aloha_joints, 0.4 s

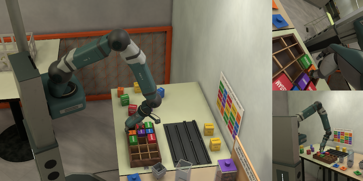R joints 34 51 109 55 151, 343 -188 121, 14 25 -96, -98 20 -9, 28, tips 15 17 124, 15 77 126, 6 44 74. Torso joints 747. Base. Camera -216 -1348 1356, 36 71 -60, 89 -46 -2
[0.596, 0.889, 1.904, 0.957, 2.639, 0.30, 0.015, 0.017, 0.124, 0.015, 0.077, 0.126, 0.006, 0.044, 0.074, 0.747, 0.000, 0.000, 0.000]

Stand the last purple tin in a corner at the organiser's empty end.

[0.530, 0.790, 2.035, 0.725, 2.154, 0.33, 0.015, 0.014, 0.124, 0.015, 0.079, 0.126, 0.006, 0.044, 0.073, 0.747, 0.000, 0.000, 0.000]
